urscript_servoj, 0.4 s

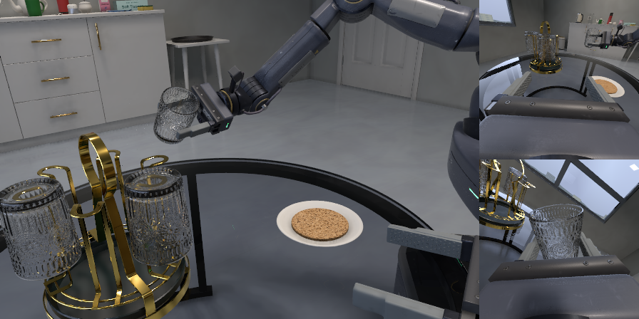R joints 3 69 0 65 105 49 -3, 745 -28 160, 65 76 -6, 63 -49 60, 73. L joints 69 39 -2 128 89 80 -7, 364 354 131, 93 -37 -7, -37 -93 -3, 110. Torso joints 175. Camera 432 692 387, 21 -90 -39, -98 -21 -4
servoj([0.0567, 1.2064, -0.0021, 1.1348, 1.8373, 0.8575, -0.0591]) # right
rq_move(86) # right
servoj([1.1970, 0.6748, -0.0308, 2.2403, 1.5451, 1.3988, -0.1277]) # left
rq_move(0) # left
set_torso([0.175])

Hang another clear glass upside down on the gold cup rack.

servoj([-0.0499, 1.1860, -0.0368, 1.1174, 1.9053, 0.8527, -0.6030]) # right
rq_move(108) # right
servoj([1.1973, 0.6756, -0.0310, 2.2399, 1.5448, 1.3989, -0.1282]) # left
